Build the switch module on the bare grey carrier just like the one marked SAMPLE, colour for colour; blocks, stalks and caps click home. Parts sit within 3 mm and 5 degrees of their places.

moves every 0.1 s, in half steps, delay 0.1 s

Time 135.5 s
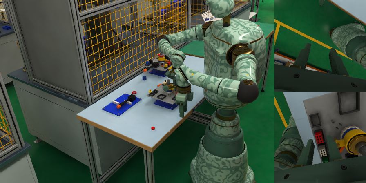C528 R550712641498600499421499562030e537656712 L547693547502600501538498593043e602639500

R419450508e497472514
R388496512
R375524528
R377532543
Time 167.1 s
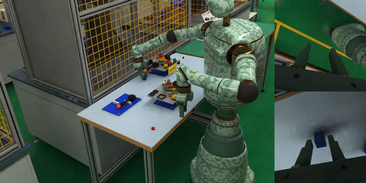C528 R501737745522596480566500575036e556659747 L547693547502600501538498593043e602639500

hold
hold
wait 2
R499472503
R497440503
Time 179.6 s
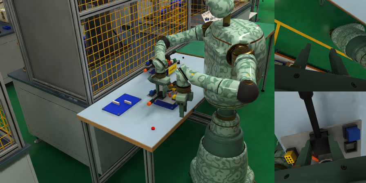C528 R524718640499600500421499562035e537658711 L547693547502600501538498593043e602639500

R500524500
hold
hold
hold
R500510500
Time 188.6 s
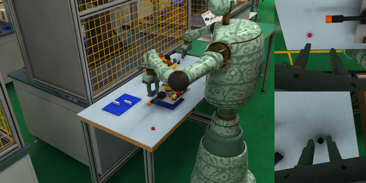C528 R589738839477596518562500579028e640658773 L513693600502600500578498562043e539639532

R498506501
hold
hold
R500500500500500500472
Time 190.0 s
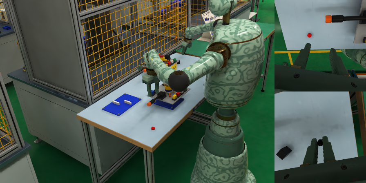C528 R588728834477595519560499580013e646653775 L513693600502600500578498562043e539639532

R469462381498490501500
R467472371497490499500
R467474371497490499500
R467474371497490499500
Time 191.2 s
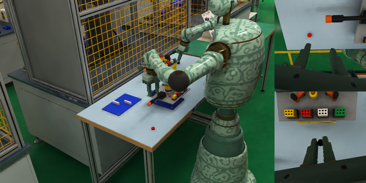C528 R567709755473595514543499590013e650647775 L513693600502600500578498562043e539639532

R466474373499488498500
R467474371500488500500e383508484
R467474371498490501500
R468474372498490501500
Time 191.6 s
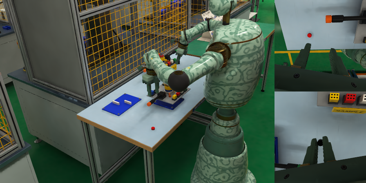C528 R560703727472595512536499593013e628650774 L513693600502600500578498562043e539639532

R469474374500490500500
R469474374500490500500
R468474372498490501500
R468474372498490501500
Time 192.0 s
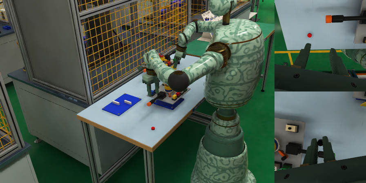C528 R553698699471595509529499596013e600648763 L513693600502600500578499562043e539639532

R468472372498490501500e400474401
R468472372498490501500e413478396
R468474372498490501500e427480392
R466474373498490501500e439480387
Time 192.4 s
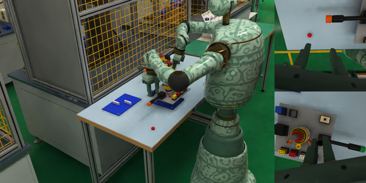C528 R546692671471595507522499598013e577642741 L513693599502600500578498562043e539639532

R467478375498490501500e453488387
R472508386498490501500e467516395
R476546406497492503500
R484578446
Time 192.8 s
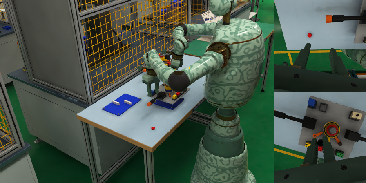C528 R540690648471596506516499599013e567640716 L513693599502600500578498562043e539639532

R494592481
R499580498498498501500
R501558502e510550504
R500532504
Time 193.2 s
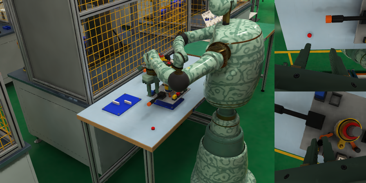C528 R538709641470595504514500599013e567652709 L513693600502600500578498562043e539639532

hold
hold
hold
R500508500
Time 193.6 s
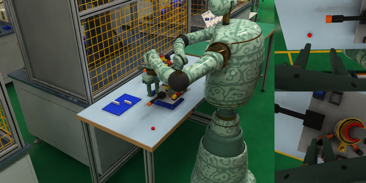C528 R538712641470595504514500599013e568656710 L513693599502600500578498562043e539639532

R500516500499500498500
R500516500
R501514502
R501514502
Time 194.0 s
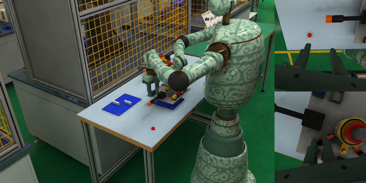C528 R538715641471595504514500599013e568658710 L513693599502600500578498562043e539639532

R500514500
R500510500
hold
hold
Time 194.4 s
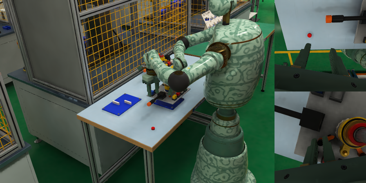C528 R537717641471595504514500599013e569660710 L513693599502600500578498562043e539639532

hold
R500510500
R500518500
R500516500
hold
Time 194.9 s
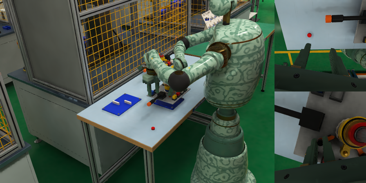C528 R538718641470595504514500599013e569660710 L513693599502600500578498562043e539639532

hold
R500506500
R503498501
R503496501
hold
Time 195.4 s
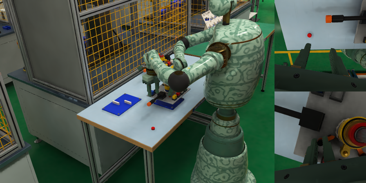C528 R538718641470595504514500599013e569660710 L513693599502600500578498562043e539639532

hold
R503496501502500499515
hold
hold
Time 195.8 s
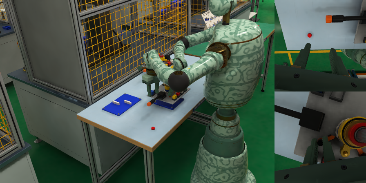C528 R538718641471596504514500599025e569660710 L513693599502600500578498562043e539639532

hold
hold
hold
R500472500
R500440500
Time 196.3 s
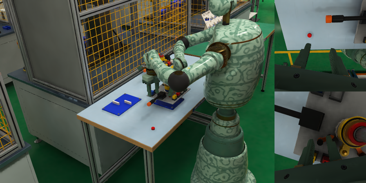C528 R538717641471596505514499599028e568660710 L513693599502600500578498562043e539639532

R501410502
R505394511500500500508e489428515
R513412551e503442553
R523448590501500502500e520464594
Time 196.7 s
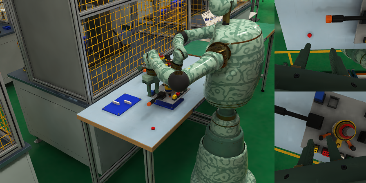C528 R538700642470595504514500599036e566648711 L513693599502600500578498562043e539639532

R527484617e536492613
R531508626501500502500e553514621
R532520628502498504500e569526623
R532522628e584530617
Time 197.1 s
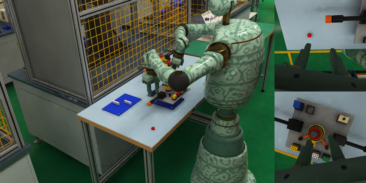C528 R543694665468595504513500599036e573645734 L513693600502600500578498562043e539639532

R532522628501500502500e598530609
R532522628501500502500e612528603
R533522629501498502500e625526591
R532520628502498504500e635520578
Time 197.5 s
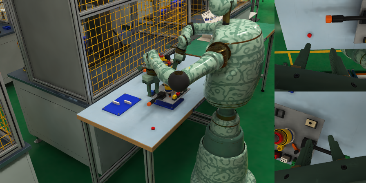C528 R549698689466594503512501599036e594651758 L513693599502600500578498562043e539639532

R532520628
R531520626502500504500
R531520626502500504500
R531520626502498504500
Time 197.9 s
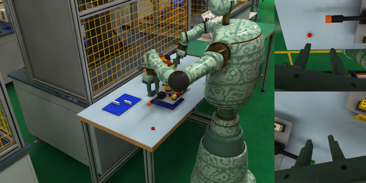C528 R556703720464593503511500599036e624654772 L513693600502600500578498562043e539639532

R533520625
R532518628502498504500
R531518626
R530518624502500504500
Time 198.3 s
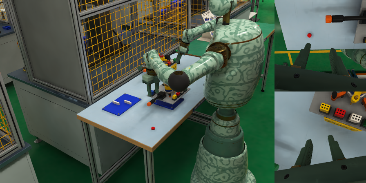C528 R562707744462593503509500600036e650648775 L513693600502600500578498562043e539639532

R530518624502498504500
R531518626502498504500
R531520626502498504500
R531520626502498504500
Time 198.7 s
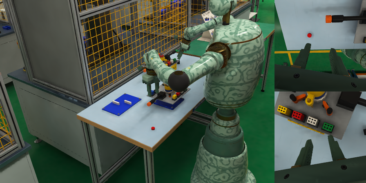C528 R570712775460591503508500600036e662643774 L513693599502600500578498562043e539639532

R533520625502498504500
R531522619
R525536600503500503500
R516548574
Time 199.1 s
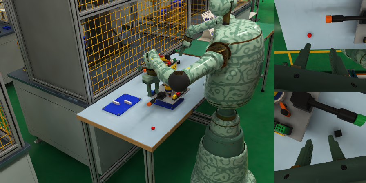C528 R577716801457590502507501600036e663643773 L513693600502600500578498562043e539639532

R505552539
R494544511
R493528499
hold
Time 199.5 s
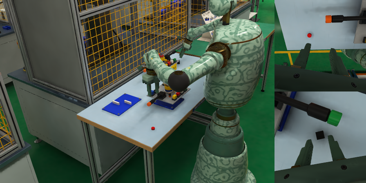C528 R578726812456590503507500600036e658648774 L513693600502600500578498562043e539639532

hold
hold
R490520498500498500500e484506502
R481540497
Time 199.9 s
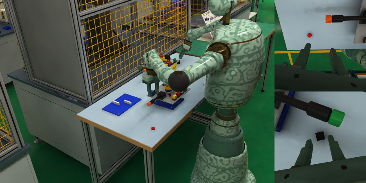C528 R578728812457590504507499600036e657649774 L513693600502600500578498562043e539639532

R480540498500498500500
R487530501
R494516500
R496508500
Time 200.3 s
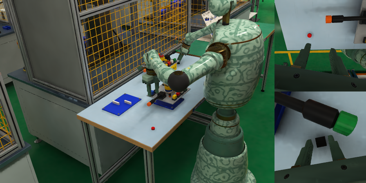C528 R574735811457590503505500600036e652653774 L513693600502600500578498562043e539639532

hold
hold
R502498499500500500464
hold
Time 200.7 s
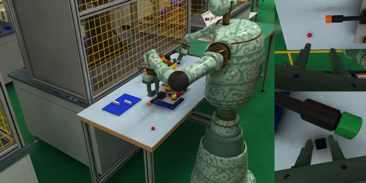C528 R574737812457590503505500600036e651654774 L513693600502600500578498562043e539639532

hold
hold
hold
hold
R504472500
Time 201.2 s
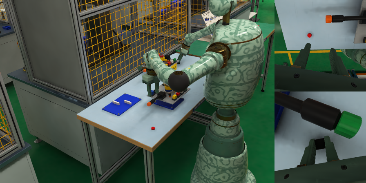C528 R574736812457590503505500600021e651654774 L513693599502600500578498562043e539639532

R507440497
R511410485
R512400467500502500500
R516422428499506498500
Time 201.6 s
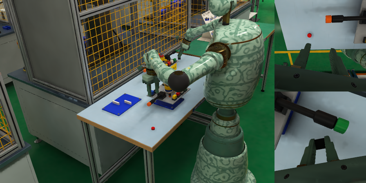C528 R575722809457590504506499600021e657648774 L513693600502600500578498562043e539639532

R517456391497510499500
R505478372497512499500
R488486368497512499500
R475488367497512499500
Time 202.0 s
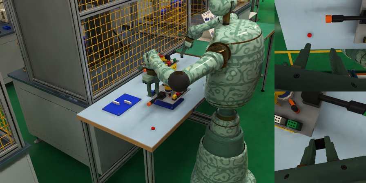C528 R577713787458590507514499599021e668640772 L513693599502600500578498562043e539639532

R467488369497514499500
R460488369499514498500
R457488373500514500500e426538514
R456488375498514501500
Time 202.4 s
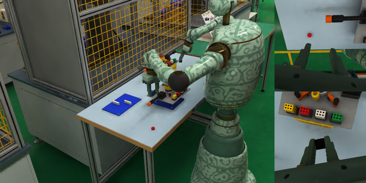C528 R570711759459591512524499597021e661644774 L513693599502600500578498562043e539639532

R456488375498514501500
R454488376499514498500
R453486377500514500500
R453488377500514500500e346532463
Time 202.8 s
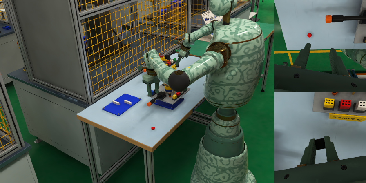C528 R561709736460591515533499594021e638655774 L513693600502600500578498562043e539639532

R453488377500516500500
R450486380500514500500
R449486378500514500500
R447486379498514501500
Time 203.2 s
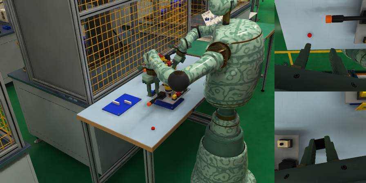C528 R550706709462590519543499590021e605659763 L513693600502600500578498562043e539639532

R445486380499514503500
R442486381499514503500
R435486386499514503500e417482381
R423486394498512501500e437494381
